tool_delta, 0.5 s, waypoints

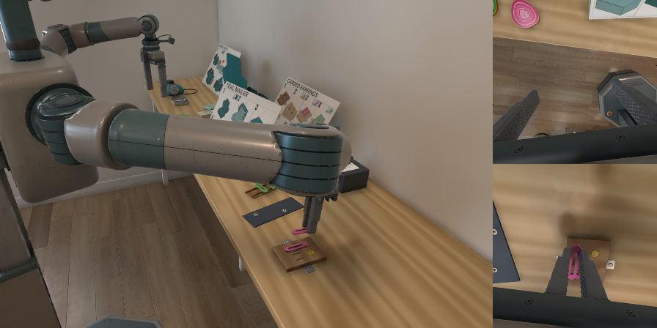R 169 598 772, -7 100 -2, 31 0 -95, 16. L -377 410 1448, 0 100 0, 61 0 -79, 128. Base. Camera 665, 0 46 89, 100 0 0

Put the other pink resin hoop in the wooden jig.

R498513512499500492494 L501500500 B500500500
